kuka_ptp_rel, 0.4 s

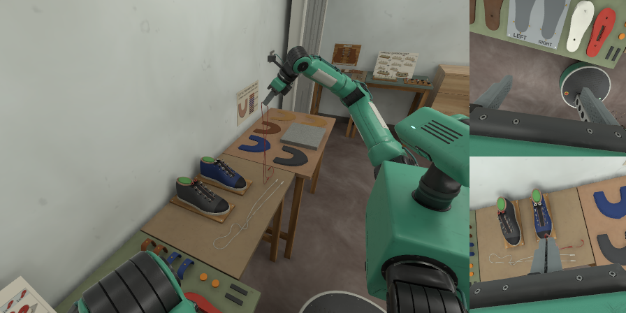R joints 133 54 -92 98 94 -96 49, 588 -329 467, 55 -5 -84, -10 -99 -1, 1. L joints 165 70 -139 94 113 -112 18, 456 532 367, 0 0 -100, 0 -100 0, 110. Torso joints 534. Base. Camera 314 599 817, 35 -76 -54, -91 -41 -2

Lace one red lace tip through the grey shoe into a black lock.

R: PTP_REL {A1 -5.46, A2 -4.00, A3 -1.33, A4 6.55, A5 1.64, A6 3.90, A7 8.29}
R: GRIP(0.0)
